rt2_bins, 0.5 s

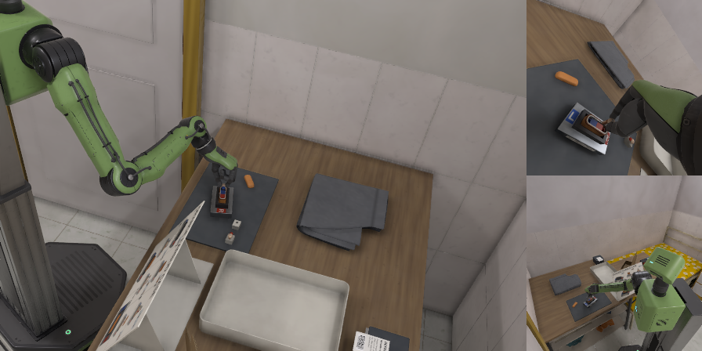R 413 -455 109, -14 -16 -98, 64 -77 3, 0, tips 15 35 125, 16 57 126, 7 44 69, -10 41 61. Camera -524 -1308 1312, 59 44 -67, 67 -73 11

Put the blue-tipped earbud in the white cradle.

0 136 136 128 128 128 133 255 128 128 128 128 128 128 128 128 128 128 128 128
